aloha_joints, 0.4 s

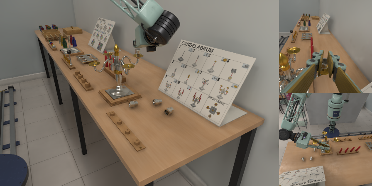R joints 37 71 58 59 93 -132, 922 -306 265, 22 90 -37, 97 -25 -4, 14. Torso joints 220. Base. Camera 420 -1202 507, 43 78 -45, 87 -49 -2
[0.641, 1.246, 1.011, 1.024, 1.622, -2.306, 0.08, 0.220, 0.000, 0.000, 0.000]

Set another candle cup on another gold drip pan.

[0.666, 1.249, 0.976, 1.023, 1.612, -2.275, 0.29, 0.220, 0.000, 0.000, 0.000]
